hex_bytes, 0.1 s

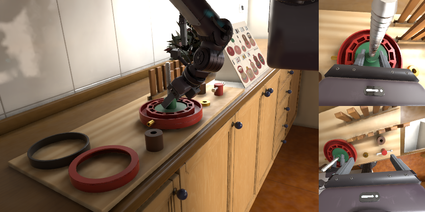R 123 116 1005, 0 100 0, 69 0 72, 110. L 13 288 812, -54 71 44, 63 -1 78, 39. Base. Camera 360, -3 35 94, 100 7 0

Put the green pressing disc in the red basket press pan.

8008008008008008000007F380080980080080077E800800800
